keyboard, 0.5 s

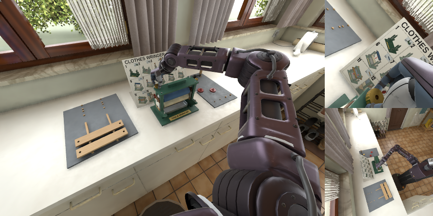R -29 352 500, 0 100 0, -67 0 75, 11, tips 12 22 105, 13 54 105, 6 37 58, -8 34 52, -17 33 47. Base. Head -28 46. Camera 560, 0 72 69, 100 0 0

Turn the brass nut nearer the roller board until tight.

> e12 x11 middle 0 0 -3 ring -1 0 -3 little 0 1 -2
